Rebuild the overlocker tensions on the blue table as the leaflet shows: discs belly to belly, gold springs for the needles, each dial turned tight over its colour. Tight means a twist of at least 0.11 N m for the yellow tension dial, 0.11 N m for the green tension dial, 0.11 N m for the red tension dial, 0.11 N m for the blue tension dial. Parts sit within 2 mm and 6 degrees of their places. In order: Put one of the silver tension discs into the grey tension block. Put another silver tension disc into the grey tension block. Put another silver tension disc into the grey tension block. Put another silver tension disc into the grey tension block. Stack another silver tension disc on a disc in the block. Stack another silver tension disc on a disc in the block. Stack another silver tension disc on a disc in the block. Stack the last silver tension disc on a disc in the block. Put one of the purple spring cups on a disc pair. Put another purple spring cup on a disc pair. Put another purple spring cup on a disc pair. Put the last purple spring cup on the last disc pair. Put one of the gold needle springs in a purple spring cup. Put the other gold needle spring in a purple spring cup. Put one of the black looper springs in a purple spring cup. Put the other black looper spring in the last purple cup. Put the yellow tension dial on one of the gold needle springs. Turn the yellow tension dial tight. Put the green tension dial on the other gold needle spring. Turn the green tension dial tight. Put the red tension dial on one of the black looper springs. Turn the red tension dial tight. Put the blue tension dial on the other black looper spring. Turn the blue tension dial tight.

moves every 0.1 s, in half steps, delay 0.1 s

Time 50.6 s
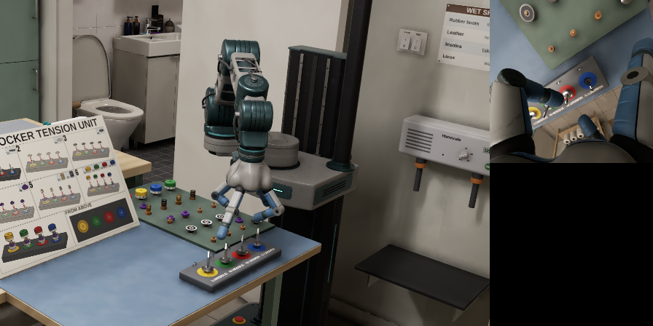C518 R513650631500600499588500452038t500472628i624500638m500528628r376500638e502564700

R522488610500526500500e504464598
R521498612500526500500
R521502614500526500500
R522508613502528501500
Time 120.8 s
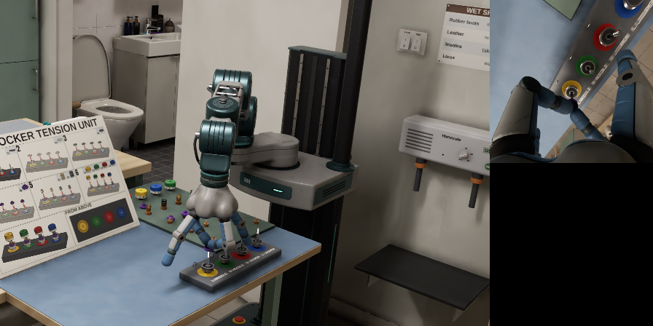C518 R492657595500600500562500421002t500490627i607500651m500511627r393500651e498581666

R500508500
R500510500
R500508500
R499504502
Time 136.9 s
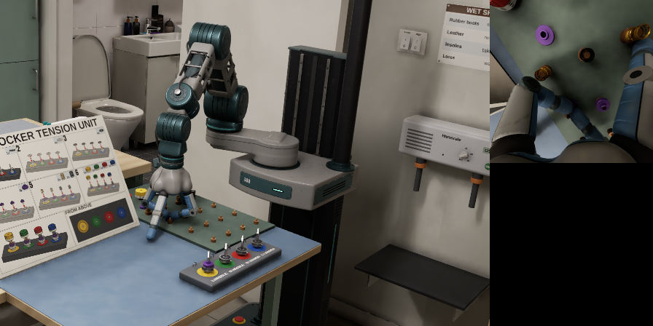C518 R464674670501600502596500472002t500490627i623500639m500511627r378500640e481561720

R500486500i493500505r505500504
R500478500i493500505r506500505
R500472500i493500505r506500505
R501456498500504500500
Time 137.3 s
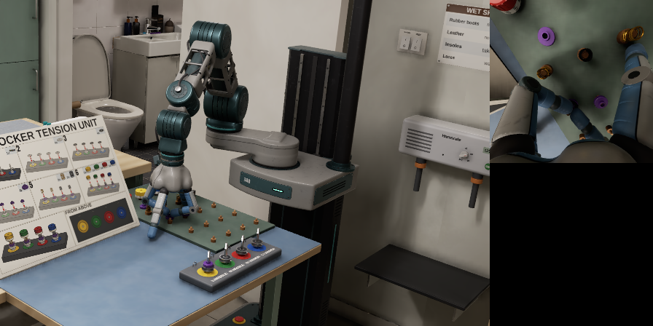C518 R464671670501600502596500472002t500490628i615500645m500511628r385500646e481559722

R503442493500508500500r500500499e510486523
R512428479500514500500i496500503e513486518
R522424463500518500500
R536434439500520500500i496500503
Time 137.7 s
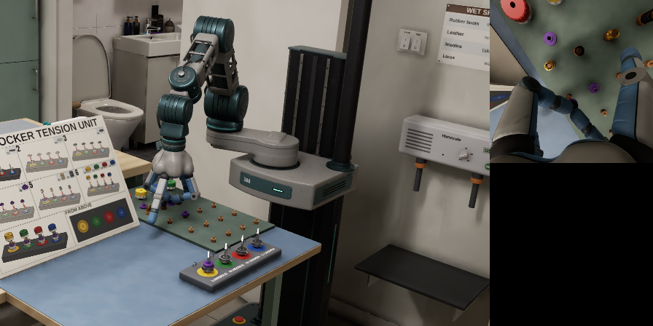C518 R466658668501600501594500465002t500490628i610500649m500511628r387500647e484555726

R547450422500522500500
R551470410500524500500
R555486406500524500500
R556496404500522500500
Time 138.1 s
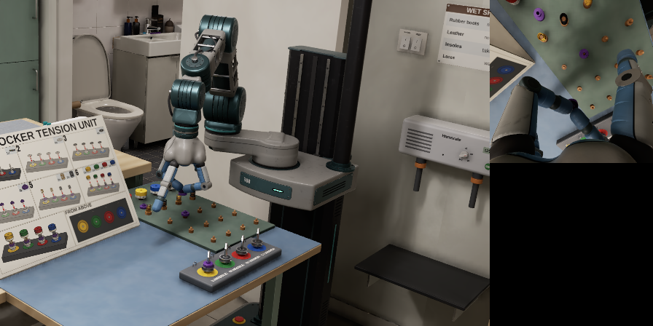C518 R475649652501600501586500450002t500490628i607500651m500511628r386500647e487556714

R556500404499522502500
R555502406497522500500
R555502406497522500500e523532423
R554502407497522500500e524538422
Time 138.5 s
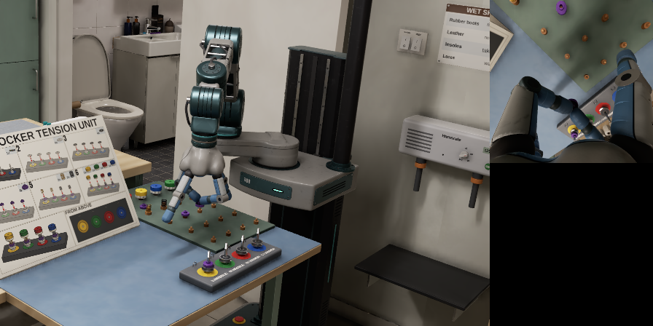C518 R487648632500600501577500436002t500490628i607500651m500511628r386500647e492562698

R554506410499522502500
R548512421499520502500
R541516430497516500500
R528520448497514500500
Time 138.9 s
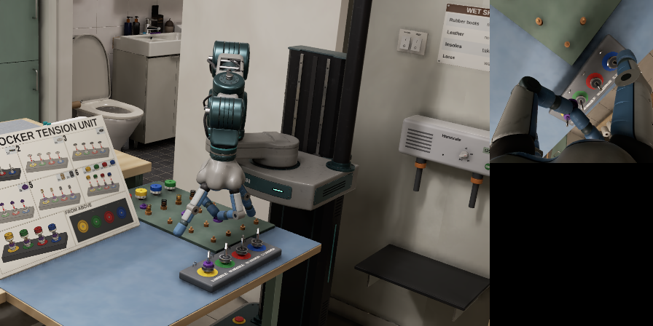C518 R498650614500600501566501425002t500490628i607500651m500511628r386500647e498569682

R519524467497510500500
R511522483
R505518494
R501514498
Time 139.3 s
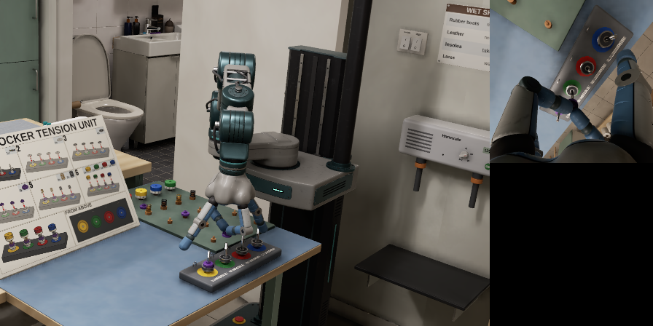C518 R502655608500600500562500421002t500490628i607500651m500511628r386500647e500573678

R500510500
hold
hold
hold
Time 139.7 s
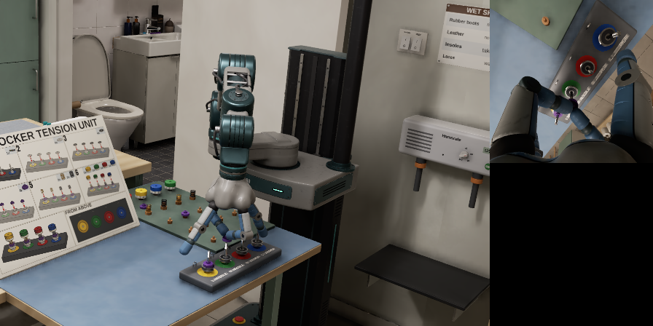C518 R502656608500600500562500422002t500490628i607500651m500511628r386500647e500573678

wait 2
R500504500
R498508499500502500500
R498510499
R500508500
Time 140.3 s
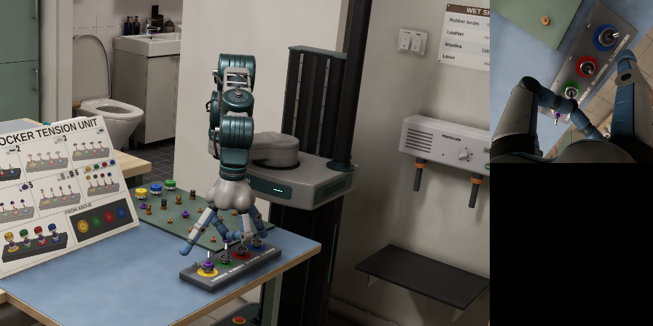C518 R502658608500600500561500421002t500490628i607500651m500511628r386500647e500573677

R500508500
R500508500
hold
hold
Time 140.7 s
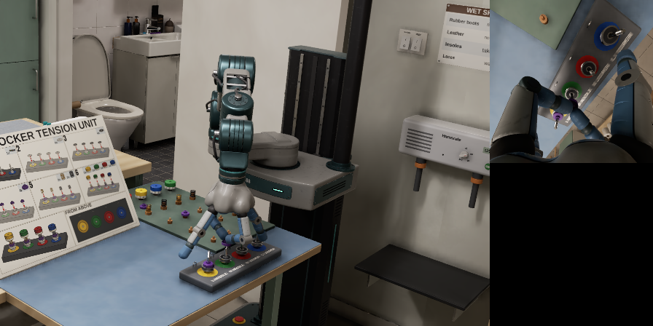C518 R502659607500600500561500421002t500490628i607500651m500511628r386500647e500574677

hold
R500508500t500501499i501500499r499500499
R500518500t500501500i503500498r498500498
R500526500i505500497m500498498r497500498
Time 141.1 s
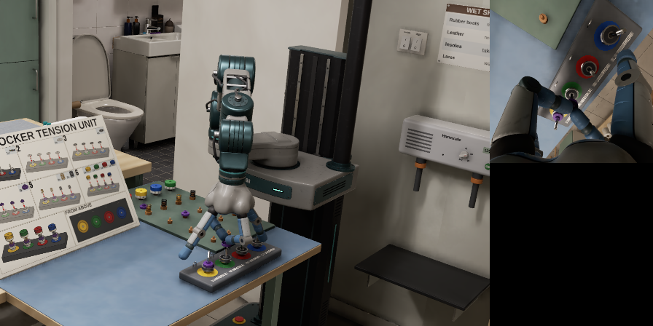C518 R502660607500600500561500421002t500490628i607500651m500511628r386500646e500575677

R500528500i506500496r497500497
R499524502i506500496r499500499
R499518502i505500496m500499499r498500498
R500510500i504500497r498500498
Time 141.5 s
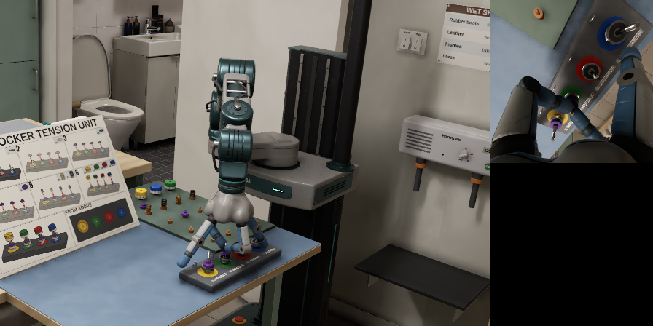C518 R502665607500600500561500421002t500490628i614500647m500511627r383500644e500576676

Ri504500497r499500499
Rm500499500
Ri502500498
Ri501500499r499500499
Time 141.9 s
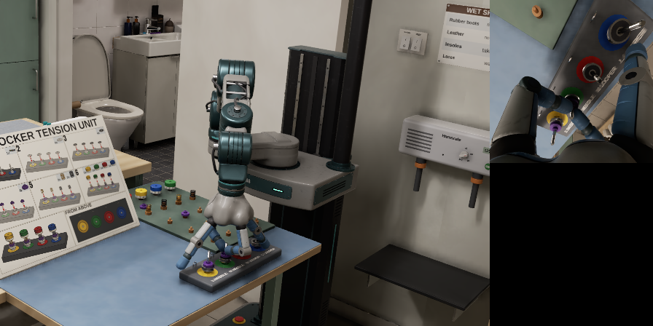C518 R502666607500600499561500421002t500490628i618500643m500511627r382500643e500576676

hold
Rt500499500i500500501m500500499r499500500
Rt500498500m500502500
Rt500495500m500505500r501500501
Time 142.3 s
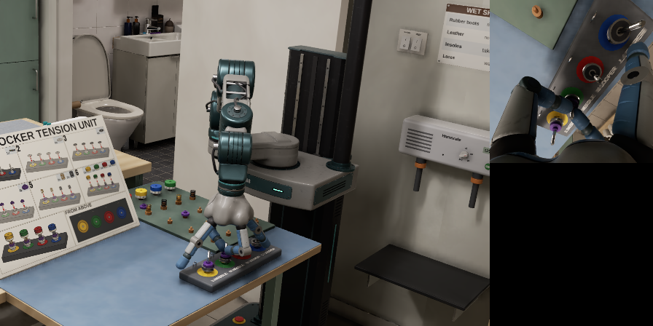C518 R502666607500600499561500421003t500489628i619500643m500511626r380500642e500576676

Rt500488500i501500499m500511501r500500499
Rt500485500i503500497m500516501r497500498
Ri504500496m500511501r496500496
Rt500495499i504500496r496500497
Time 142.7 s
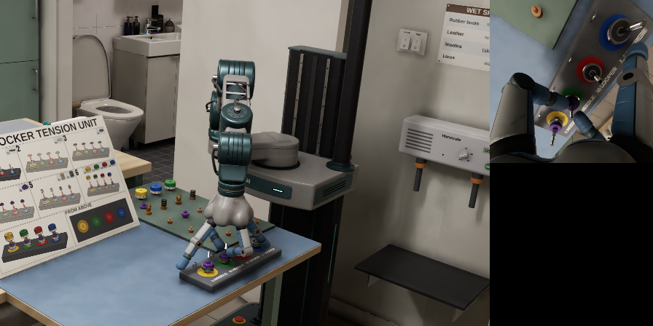C518 R502666607500600500561500421028t500476628i620500642m500523627r379500641e500576675

Ri503500497r498500498
hold
R500494500r499500499
R499482502i501500499
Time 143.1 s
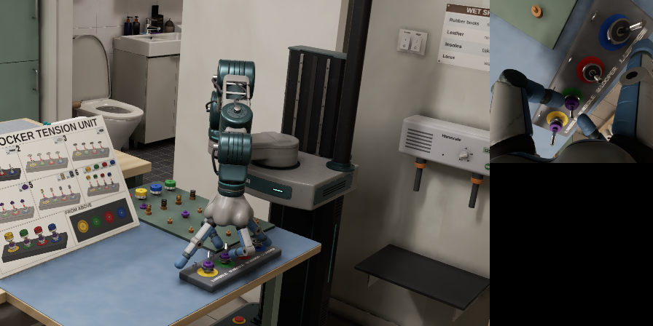C518 R502666607500600500561500421034t500473627i623500639m500526628r377500639e500576676

R499464502
R500446500
R496438512501498498500e494478521
R488444531502496497500e484478536
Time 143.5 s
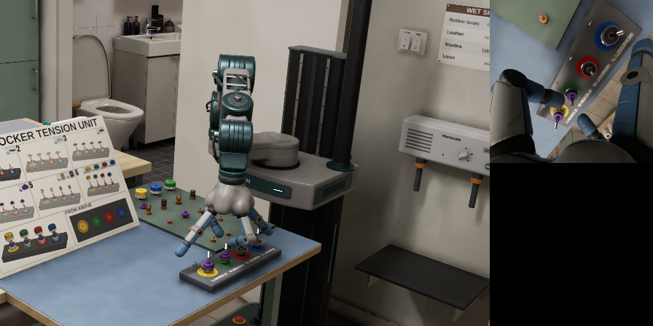C518 R501656608500600500562500421034t500473627i624500638m500526628r376500638e499572678

R474456558504494495500
R465470582505490494500
R460482598507490495500
R458492604507490495500
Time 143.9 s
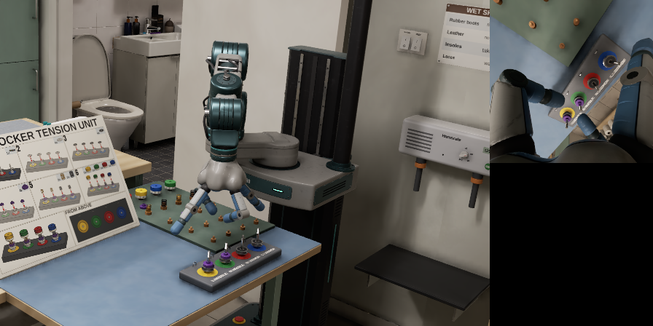C518 R495649624503600502566500425034t500473627i624500638m500526628r376500638e493565692

R458496604505490494500
R458500604508490493500
R456500606508490493500
R458502604508490493500
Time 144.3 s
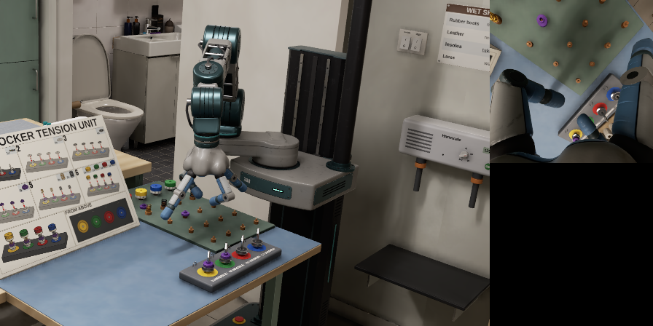C518 R486649645507600506571500430034t500473627i624500638m500526628r376500638e488558708

R458500604507490495500
R458500604507490495500
R458500604507490495500
R456500603508490493500
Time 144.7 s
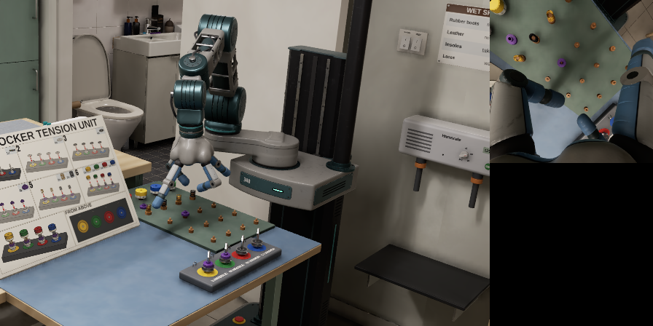C518 R477649667510599510576499436034t500473627i624500638m500526628r376500638e485554724

R456500603509490495500
R458500604508490496500
R459502603507490495500
R459504603507492495500e498498560
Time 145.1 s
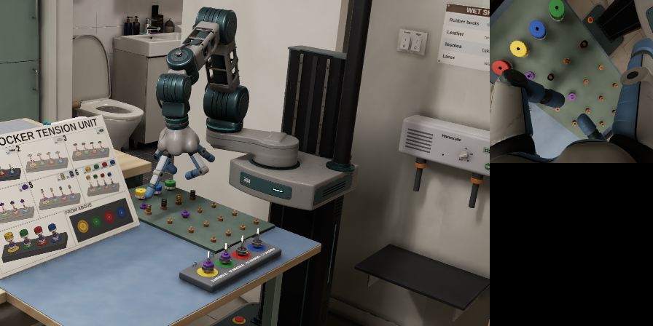C518 R467649689512598516581499442034t500473627i624500638m500526628r376500638e484551737

R459510596508492496500
R465516585507492498500
R474522564506492499500
R481528543
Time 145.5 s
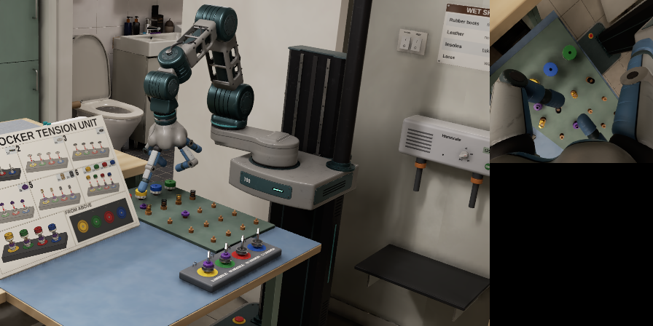C518 R460652707514597520584499446034t500473627i624500638m500526628r376500638e483551746

R490530525503498500500
R497526510
R499518502
R500512500
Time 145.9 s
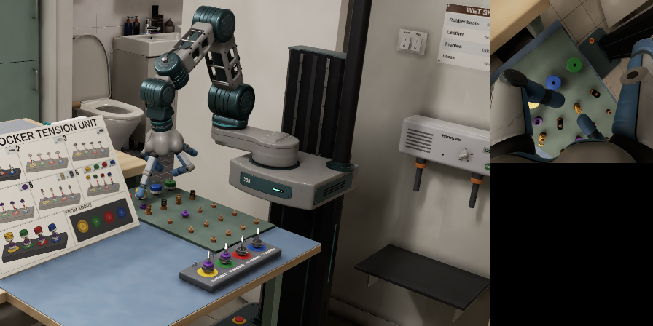C518 R459657710514597522585500447034t500473627i624500638m500526628r376500638e482552745

R500508500
hold
hold
hold
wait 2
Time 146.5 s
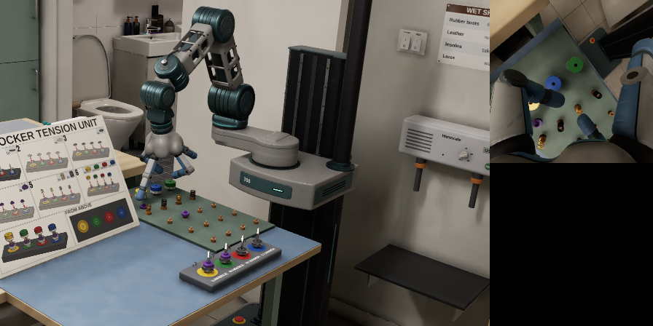C518 R459658710514597522585500447034t500473627i624500638m500526628r376500638e481552744

R500508500
R500516500
R498522499
R500522500
R502522504
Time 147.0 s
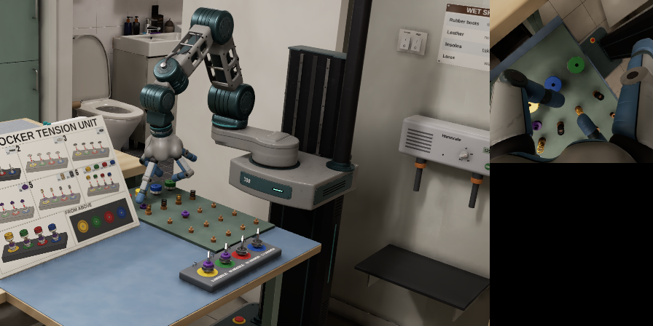C518 R458662710514597522585500447034t500473627i624500638m500526628r376500638e480553742

R505518509
R507508513
R509502520
R510500523
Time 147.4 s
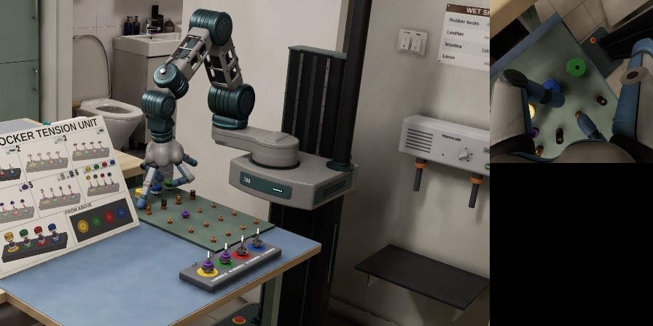C518 R460665712514597522585500447034t500473627i624500638m500526628r376500638e480553743

R511500522500498500500
R509500517
R507500513
R504498508
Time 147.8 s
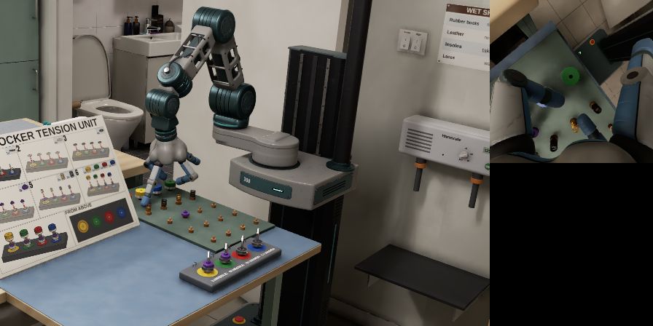C518 R462665716513597522585500448034t500473627i624500638m500526628r376500638e482552746

hold
R498492499
R498486496
R497478495
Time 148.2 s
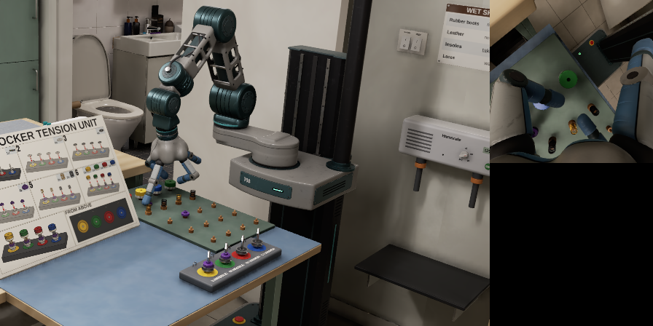C518 R462664717513597522585500448034t500473627i624500638m500526628r376500638e483552747

R498474496
R500482497
hold
hold
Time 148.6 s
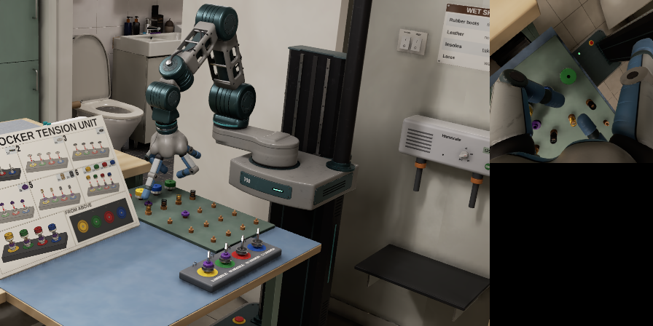C518 R461660716513597522585500448034t500473627i624500638m500526628r376500638e484551748

hold
R500488500t500501500m500498499
R500476500500502500500t500504498i498500502m500494496r502500502
R498466499500506500500t500501499i499500500m500497498r501500500
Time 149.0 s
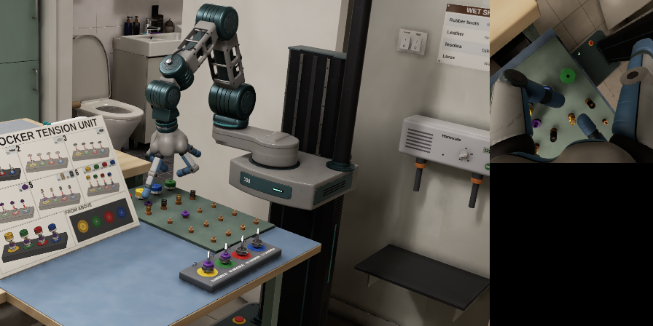C518 R461657716513597522585500447031t500475627i624500638m500525627r376500638e484550749

R495464496499512502500t500504497i497500502m500493496r503500502
R492468488496522502500t500501500i501500499m500499500r499500499
R488474483495532503500t500504498i498500502m500495498r503500502
R485482480495536503500t500500501i502500498m500503503r498500498
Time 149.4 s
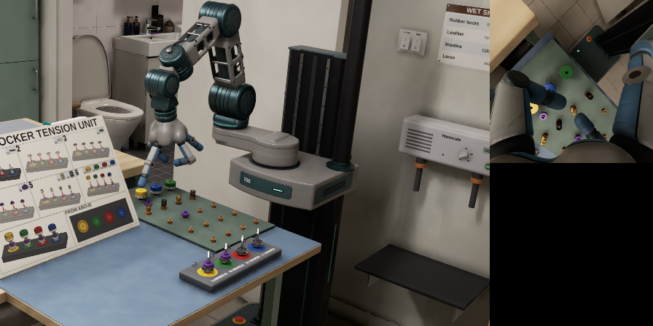C518 R460651714515597517576500435024t500477626i623500639m500520624r378500639e485549753

R483488476496536505500t500499502
R482492475496538505500
R483496473496538505500
R483498473495536506500
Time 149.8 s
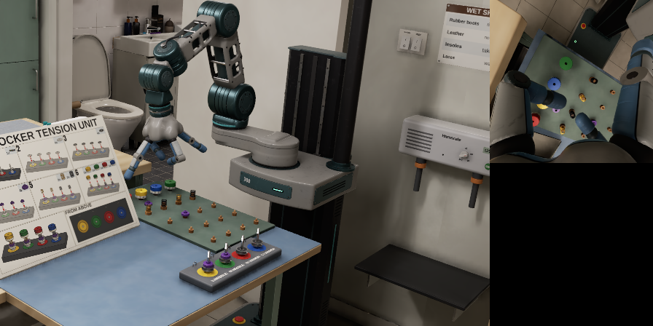C518 R456649709515598510556500417027t500477627i624500639m500523627r376500638e484549752

R483500473495536506500
R482500475497538507500e496508499
R482502475497538507500
R484504475498536506500
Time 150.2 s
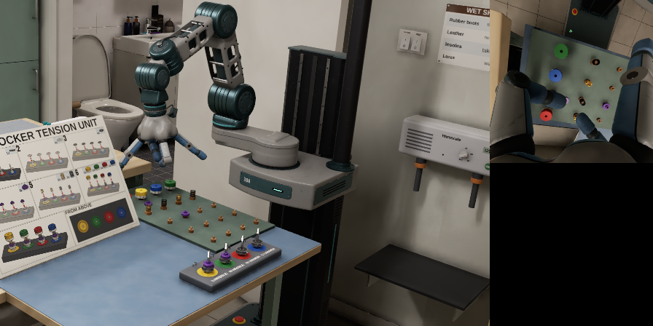C518 R453649703512599504531500405027t500477628i624500638m500523627r376500638e483550751

R484508475498536506500
R484514475497536507500
R486518479498536509500
R488522483499536507500
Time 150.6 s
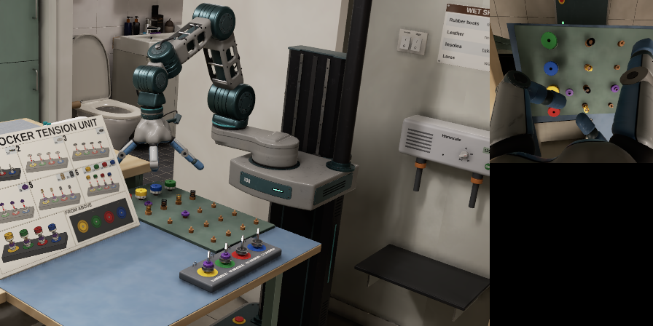C518 R449651698508600500505500400027t500477628i624500638m500523627r376500638e481551748

R490524484499536507500
R492526488501538508500
R495530491501536508500
R498532493501532506500
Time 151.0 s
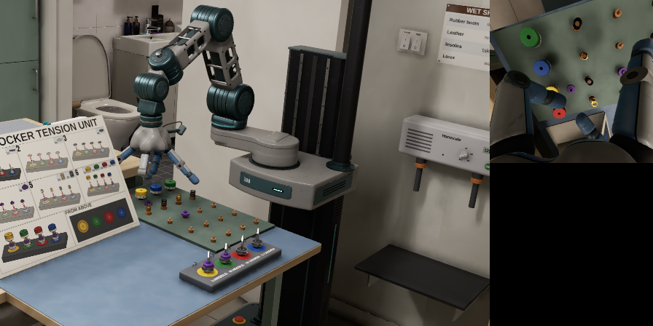C518 R447657695502600500478500402027t500477628i624500638m500523627r376500638e480552744

R500530497501526506500
R500526500500516503500
R501520498
R498514499
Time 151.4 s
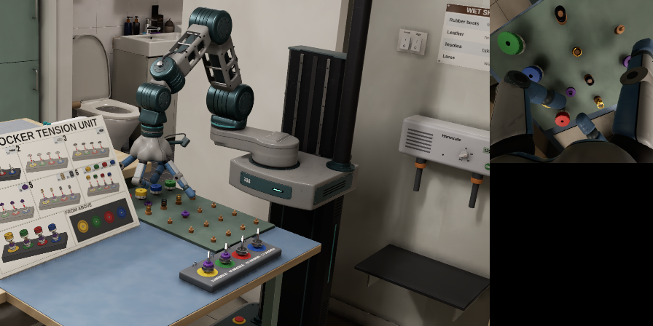C518 R447663694500600500466500406027t500477628i624500638m500523627r376500638e479553742

R500510500
hold
hold
hold
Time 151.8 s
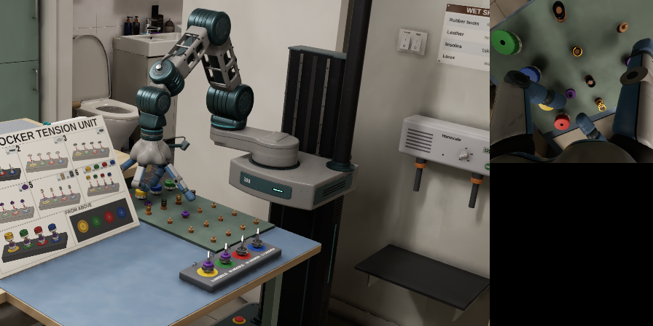C518 R447664694500600500466500406027t500477628i624500638m500523627r376500638e479553741

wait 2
R500508500
R499518502
R499530502
R499536502
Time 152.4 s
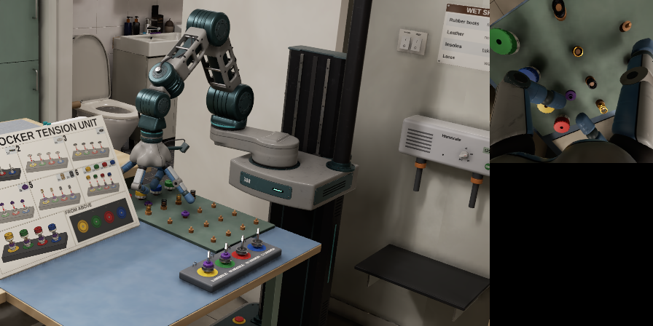C518 R447668695500600500466500406027t500477628i624500638m500523627r376500638e477555739

R500536500
R500530500
R499522502
R499514502
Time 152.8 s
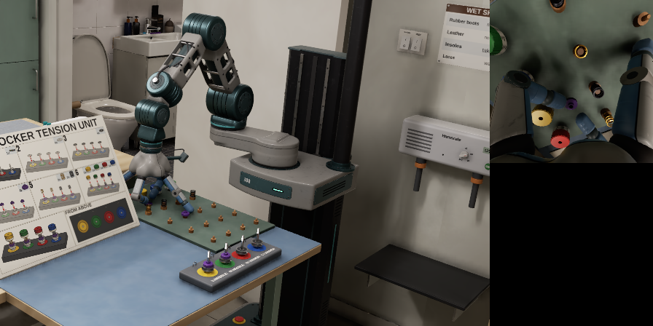C518 R447674695500600500466500406027t500477628i624500638m500523627r376500638e475557736

R500508500i501500499r501500502
Ri501500499
Rr502500502
hold
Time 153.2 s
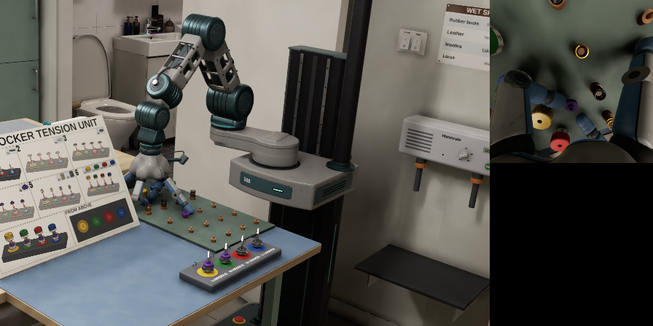C518 R447674695500600500466500406027t500477628i626500636m500523627r374500636e475557736

Ri499500501r503500503
Rt500505500i498500502m500495501r502500502
hold
Rt500505500m500495500
Rt500505500m500495500
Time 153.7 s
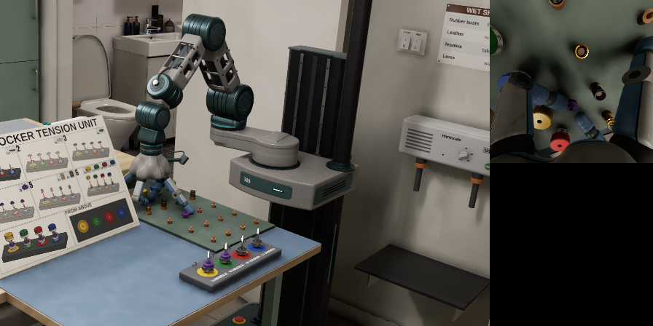C518 R447674695500600500466500406018t500481628i626500636m500519628r374500637e475557736

Rt500505500m500495500
Rt500505500m500495500
Rt500505500m500495500
Rt500505500m500495500
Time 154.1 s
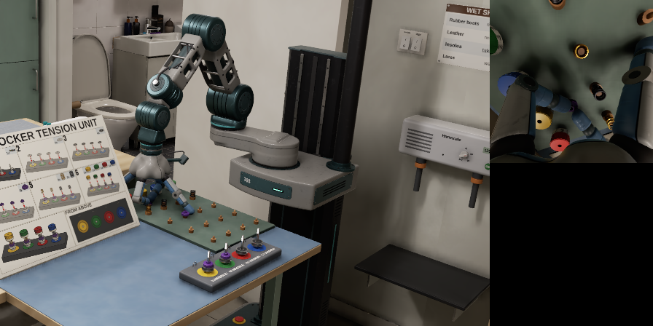C518 R447674695500600500466500406007t500487628i626500636m500513628r374500637e475557736

Rt500505500m500495500
Rt500500499m500499499
Rt500501498i495500504m500498497r504500504
Ri493500507r507500506
R500502503t500502499i494500506m500497498
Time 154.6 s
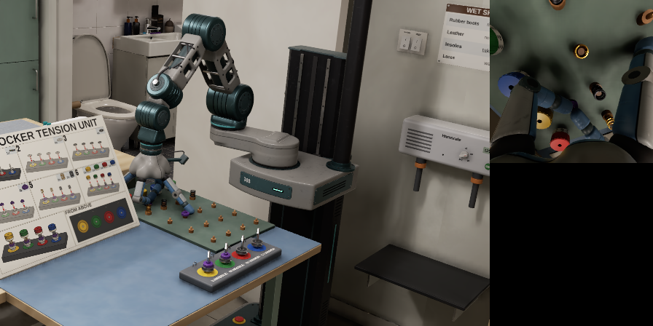C518 R447674695500600500466500406003t500489627i626500636m500511627r375500637e475557736

R500494503
R502486501i493500506
R500478500i493500506r507500506
R501462498500496500500i493500505r507500505
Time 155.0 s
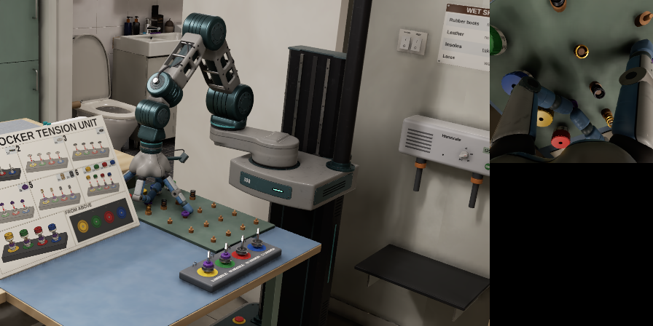C518 R447672695500600500466500406002t500490627i620500642m500511627r380500642e476556738

R502444497500488500500i493500505r507500505
R515430491502478501500i493500505r507500505
R528422481502470501500i493500505r506500504
R545428467501464498500
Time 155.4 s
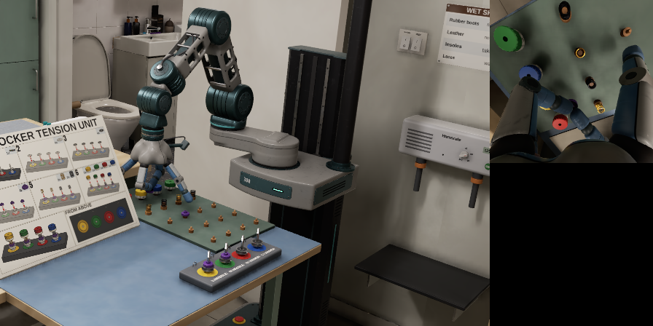C518 R449660694499600500477500403002t500490627i612500648m500511627r388500647e482551743

R561444456501460498500i496500503r504500503
R572462448501460498500e525496494
R581478444500460500500
R582490443500462500500i501500499
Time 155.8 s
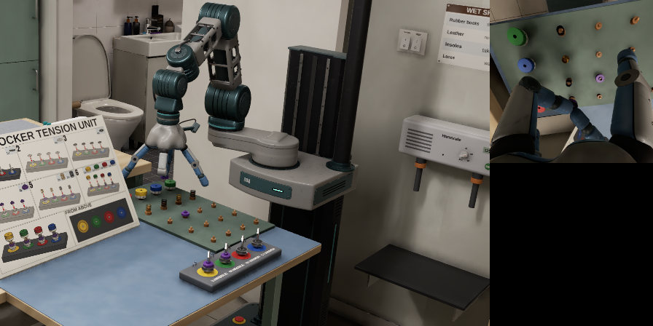C518 R462649685500600500505500400002t500490627i608500651m500511627r392500650e487549742

R580498438501462498500
R577502436501460498500
R575502435500460500500i499500500
R573500431498462499500
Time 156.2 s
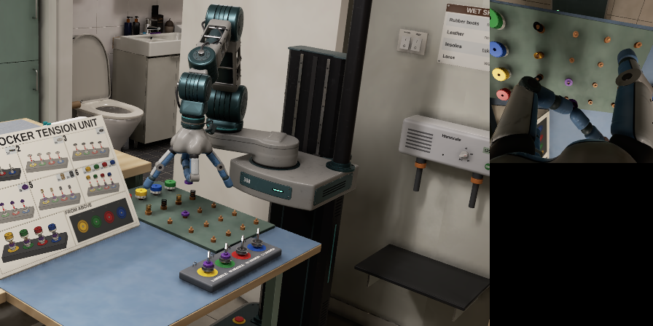C518 R479649672500600500533501406002t500490627i608500650m500511627r393500651e490550733

R569500427498462499500
R564500423500462500500
R558500421500462500500
R555500416498462499500
